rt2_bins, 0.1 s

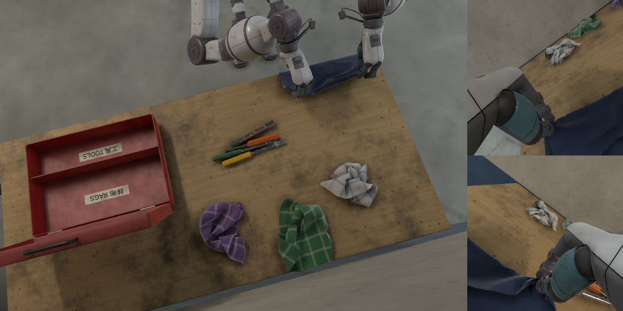R 769 -85 870, 17 -1 -98, 98 2 17, 0, tips 21 42 153, 30 59 154, 6 57 153. L 775 157 876, 18 -2 -98, -98 11 -18, 0, tips 22 -45 153, 31 -61 154, 8 -58 153. Base. Camera 1279 -449 2020, -29 5 -96, 30 95 -4

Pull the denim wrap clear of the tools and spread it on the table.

0 139 127 125 129 126 130 255 128 128 128 128 128 128 128 128 128 137 128 125 128 127 127 255 128 128 128 128 128 128 128 128 128 128 128 128
